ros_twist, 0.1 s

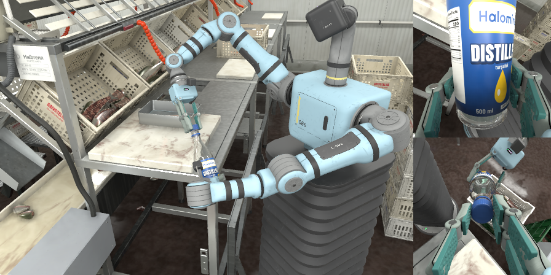R 398 -239 213, 7 68 -73, 99 4 13, 30. L 408 -101 58, -55 -67 -50, -83 43 34, 64. Camera 838 664 708, -42 -77 -48, -87 49 -3

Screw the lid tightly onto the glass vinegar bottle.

right_twist: {linear: {x: -0.004, y: -0.040, z: 0.038}, angular: {x: 0.00, y: 0.00, z: 0.00}}
right_gripper: {position: 0.000}
left_twist: {linear: {x: 0.000, y: 0.000, z: 0.000}, angular: {x: 0.00, y: 0.00, z: 0.00}}
left_gripper: {position: 0.054}
